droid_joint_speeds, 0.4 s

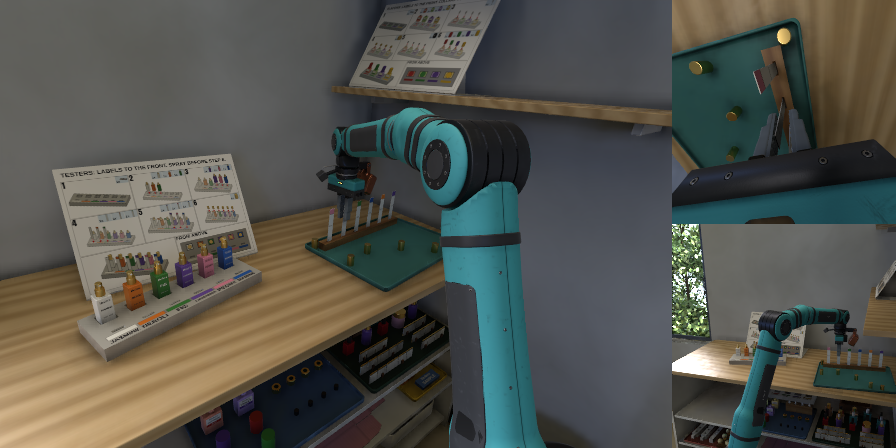R joints 4 19 83 0 79 62, 841 -56 97, -1 0 -100, 91 40 -1, 16. Camera -93 339 488, 86 -34 -38, -35 -94 5

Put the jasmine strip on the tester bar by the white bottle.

[0.00, 0.00, 0.00, 0.00, 0.00, 0.00, 1.00]
